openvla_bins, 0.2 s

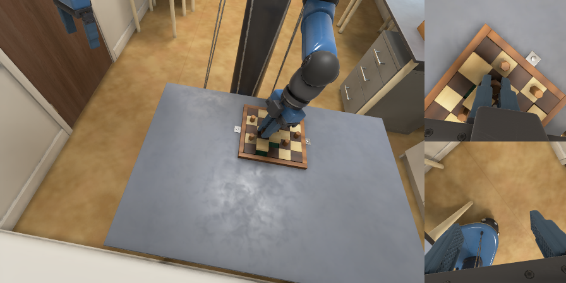R -389 -317 640, -17 59 79, -81 -55 23, 94. L 157 -32 634, -35 57 75, -35 -82 46, 14. Base. Camera 580, 6 -51 -86

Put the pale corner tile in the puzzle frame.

128 128 128 128 128 128 255 130 135 135 128 128 128 0 128 128 128
